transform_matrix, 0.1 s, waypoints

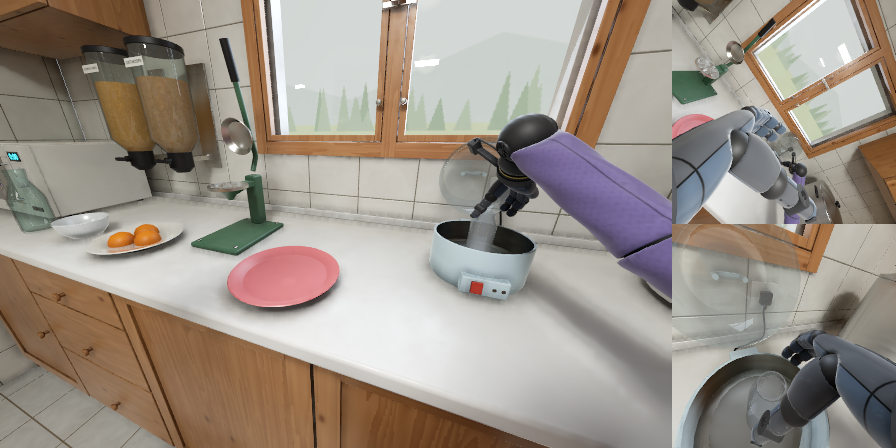R 525 -570 162, 41 -4 -91, -9 -100 0, 83, tips 17 -11 104, 26 92 107, 7 92 107. L 449 43 492, -32 -94 9, -91 33 25, 83, tips 17 11 104, 26 -92 107, 7 -92 107. Camera 228 -40 318, 85 -39 -36, -42 -91 0
right matrix: 0.909 -0.089 0.407 0.525 -0.082 -0.996 -0.035 -0.570 0.408 -0.001 -0.913 0.162; gripper: 0.083; thumb: 0.017 -0.011 0.104; index: 0.026 0.092 0.107; middle: 0.007 0.092 0.107
left matrix: 0.269 -0.910 -0.316 0.449 0.000 0.328 -0.945 0.043 0.963 0.254 0.088 0.492; gripper: 0.083; thumb: 0.017 0.011 0.104; index: 0.026 -0.092 0.107; middle: 0.007 -0.092 0.107

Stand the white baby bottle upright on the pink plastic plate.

right matrix: 0.908 -0.088 0.409 0.537 -0.081 -0.996 -0.035 -0.567 0.410 -0.002 -0.912 0.124; gripper: 0.082; index: 0.026 0.092 0.106
left matrix: 0.272 -0.909 -0.316 0.448 -0.001 0.328 -0.945 0.043 0.962 0.257 0.088 0.493
